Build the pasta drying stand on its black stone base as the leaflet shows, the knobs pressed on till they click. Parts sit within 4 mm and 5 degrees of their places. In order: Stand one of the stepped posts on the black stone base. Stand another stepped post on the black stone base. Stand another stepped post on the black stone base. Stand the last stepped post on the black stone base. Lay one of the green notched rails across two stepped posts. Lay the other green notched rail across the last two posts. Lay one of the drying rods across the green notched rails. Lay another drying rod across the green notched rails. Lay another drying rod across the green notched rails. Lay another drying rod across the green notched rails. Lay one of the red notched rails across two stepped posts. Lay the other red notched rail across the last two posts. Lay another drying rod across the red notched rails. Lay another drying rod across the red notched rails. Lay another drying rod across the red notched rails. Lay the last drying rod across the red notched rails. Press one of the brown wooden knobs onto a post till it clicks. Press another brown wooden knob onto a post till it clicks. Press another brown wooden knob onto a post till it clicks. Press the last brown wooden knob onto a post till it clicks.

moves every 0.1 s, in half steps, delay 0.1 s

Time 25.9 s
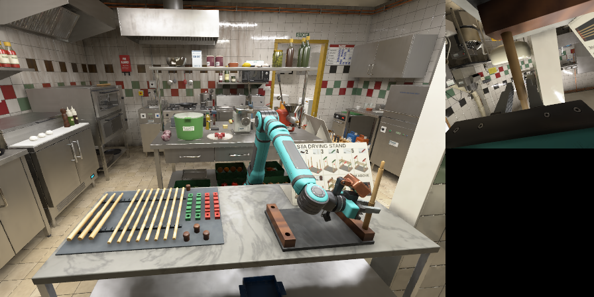C520 R637612403599516502498499600027

R502496502
hold
hold
hold
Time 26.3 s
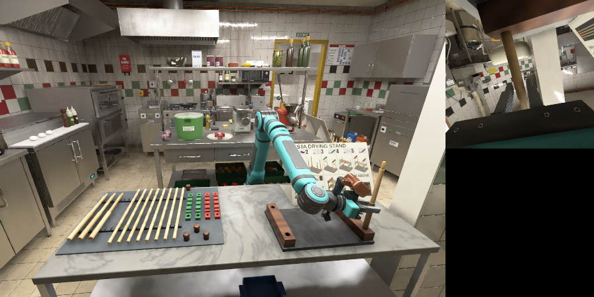C520 R638612403599516502498499600027

hold
R486498504
R470498501
R440498501504504502500
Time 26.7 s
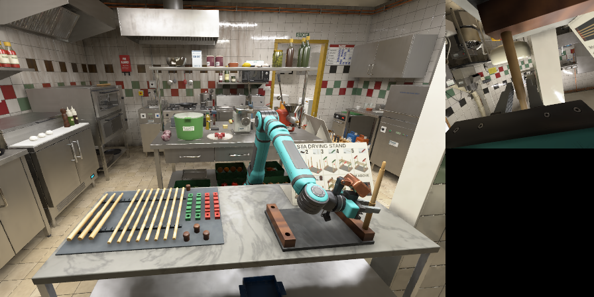C520 R637612403599516502498499600027

R416496500510508502500
R402496502522516504500
R398496503532522504500
R400498505538526503500
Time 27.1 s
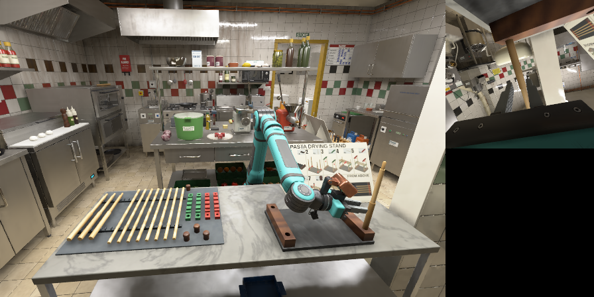C520 R622611402598517497504490599027

R404500506542528504500
R404502508542528503500
R404502509545528503500
R405502511545528503500
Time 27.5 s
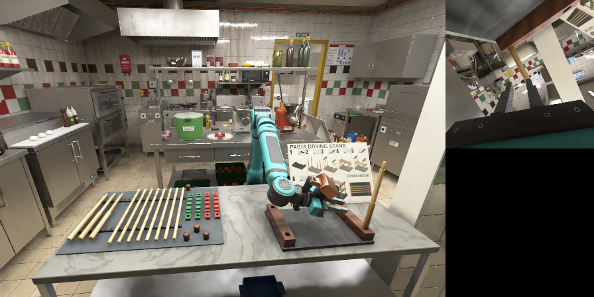C520 R609612403597520488517471594027

R403500514543528501500
R401502515544528501500
R398504516544528501500
R395504516544528499500
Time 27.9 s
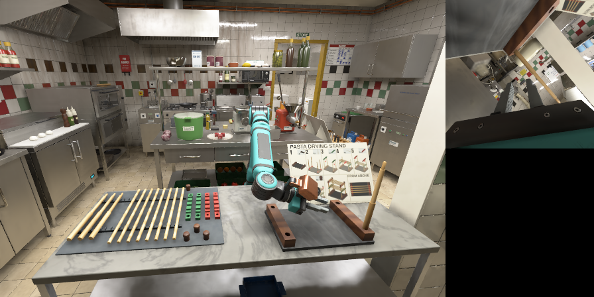C520 R594613405595524479531450581027

R395504517543530500500
R391504518544530499500
R391504521543530499500
R389506523542530499500
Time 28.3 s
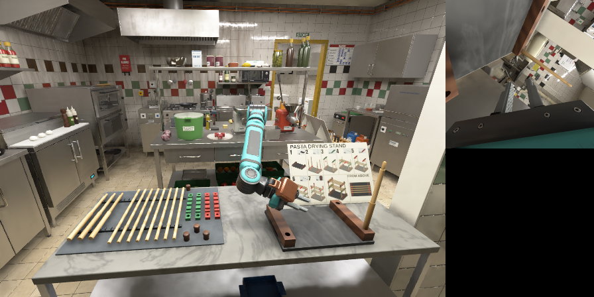C520 R577613407591530471541433561027

R385506522543530498500
R384506525543530498500
R383506524542530497500
R383506525541532498500
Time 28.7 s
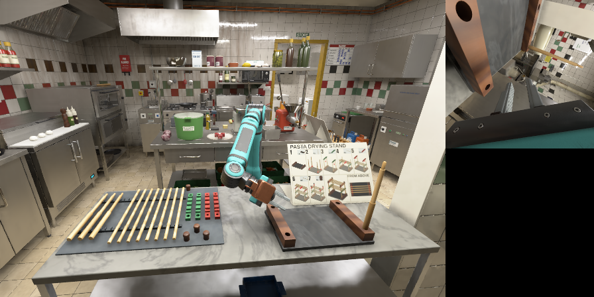C520 R559615410586536465548420537027

R381508525540532498500
R379506526540534497500
R378508527540534497500
R378508526538534496500
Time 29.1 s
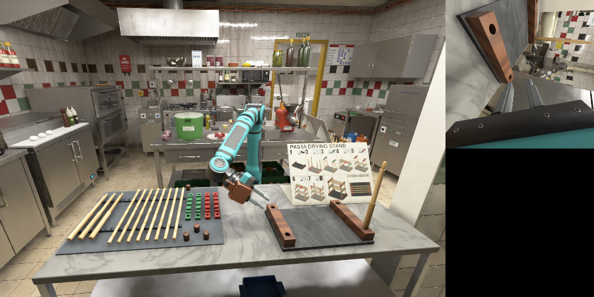C520 R538616414580544458551414506027

R378508528539534495500
R378508528538536493500
R377510529538536494500
R377510529536538493500
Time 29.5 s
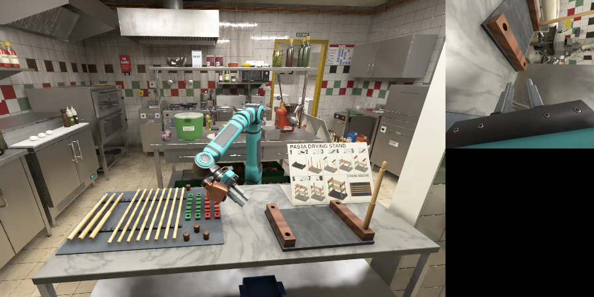C520 R521618418574549454547413482027

R376510528535538495500
R378508527533538493500
R378508527533538494500
R377508528534540491500
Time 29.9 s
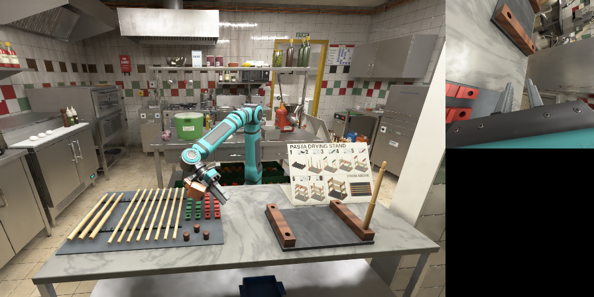C520 R500620422565557449536418455027

R377508530532540492500
R376508530531542492500
R377510530531542491500
R379508529530542490500
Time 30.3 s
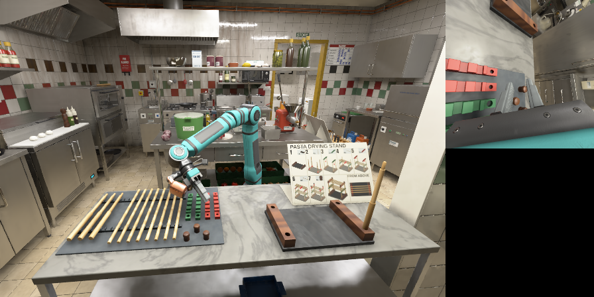C520 R480622426557563446520427435027

R381510529530542490500
R382508528529542490500
R381510528528542490500
R382510529527544490500
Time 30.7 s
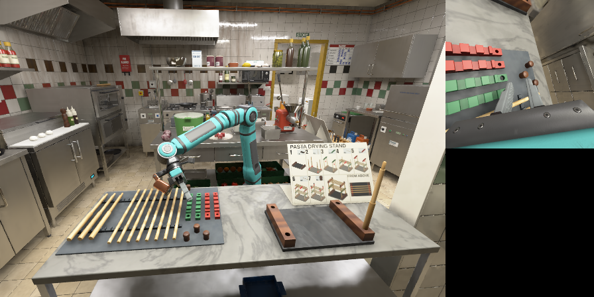C520 R462623430548568445499438422027

R384508529526544490500
R386510529527544490500
R387508529527544490500
R390510530525544491500
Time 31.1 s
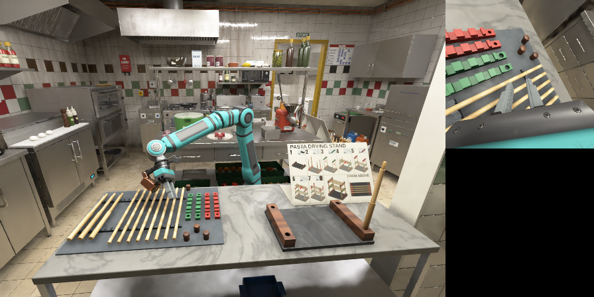C520 R444625435539574445477450417027

R392510528524544489500
R393508529524546490500
R395508529523546488500
R398510528524546490500
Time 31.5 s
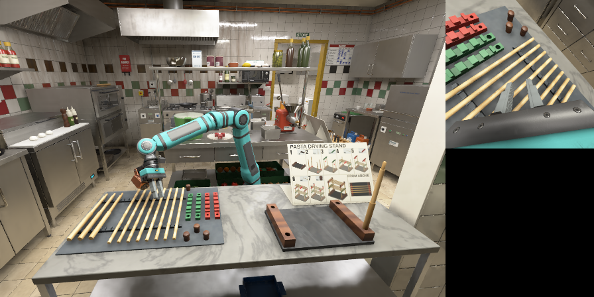C520 R427627439531579446454463419027

R401510529524546489500
R403510527524546489500
R404510529523546491500
R408508528524546491500
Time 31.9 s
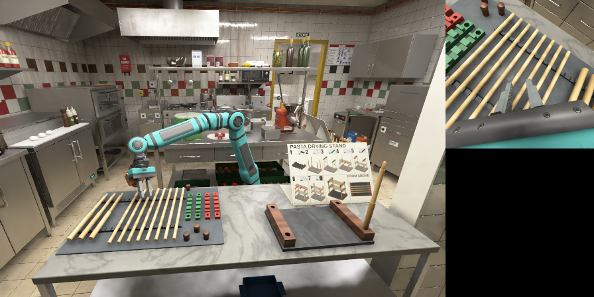C520 R413629442524583449435475428027

R409510526523546492500
R412510527524546492500
R413510526522546492500
R415508527523546492500
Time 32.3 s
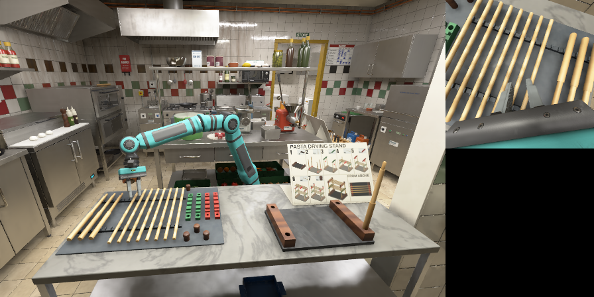C520 R397631446515589456417488446027

R418510527522546493500
R418510527522548494500
R421510526522548495500
R423508524521546496500
